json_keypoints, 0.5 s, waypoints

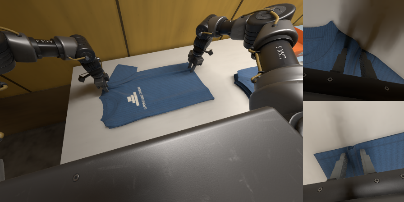R 603 -453 815, 0 0 -100, -100 0 0, 30. L 582 163 814, 0 0 -100, 100 0 0, 30. Base. Head -15 60. Camera 113 -17 1351, 48 -13 -87, -26 -97 0
{"right": {"points": [603.1, -453.1, 934.5, 628.5, -452.7, 814.6, 578.0, -452.7, 814.5]}, "left": {"points": [581.6, 163.4, 934.3, 606.5, 163.2, 814.3, 556.6, 163.3, 814.4]}, "base": [0.0, 0.0, 0.000], "head": [-0.263, 1.048]}

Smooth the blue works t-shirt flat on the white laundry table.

{"right": {"points": [595.0, -453.3, 931.9, 613.3, -453.3, 811.9, 576.6, -453.3, 811.9]}, "left": {"points": [574.6, 163.8, 931.2, 592.8, 163.7, 811.2, 556.0, 163.8, 811.3]}}
